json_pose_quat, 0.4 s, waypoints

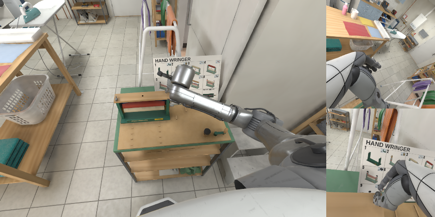R 660 -213 209, 19 29 -94, 83 -56 0, 8, tips 16 33 135, 17 67 135, 7 47 80, -11 43 72. L 591 239 643, 61 -69 -39, -58 -72 37, 104, tips 9 10 133, 25 -112 135, 6 -113 135, -11 -113 131. Base. Head -17 52. Camera 128 -21 754, 59 -18 -79, -29 -96 0
{"right": {"position": [0.660, -0.213, 0.209], "rotation": [0.083, -0.869, -0.464, -0.154], "gripper": 0.008, "thumb": [0.016, 0.033, 0.135], "index": [0.017, 0.067, 0.135], "middle": [0.007, 0.047, 0.080], "ring": [-0.011, 0.043, 0.072]}, "left": {"position": [0.591, 0.239, 0.643], "rotation": [0.326, 0.815, -0.180, 0.445], "gripper": 0.104, "thumb": [0.009, 0.010, 0.133], "index": [0.025, -0.112, 0.135], "middle": [0.006, -0.113, 0.135], "ring": [-0.011, -0.113, 0.131]}, "base": [0.000, 0.000, 0.000], "head": [-0.299, 0.902]}

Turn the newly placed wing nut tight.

{"right": {"position": [0.660, -0.212, 0.215], "rotation": [0.078, -0.787, -0.603, -0.105], "gripper": 0.007, "thumb": [0.016, 0.033, 0.134], "index": [0.016, 0.067, 0.135]}, "left": {"position": [0.591, 0.239, 0.644], "rotation": [0.325, 0.814, -0.180, 0.446]}}
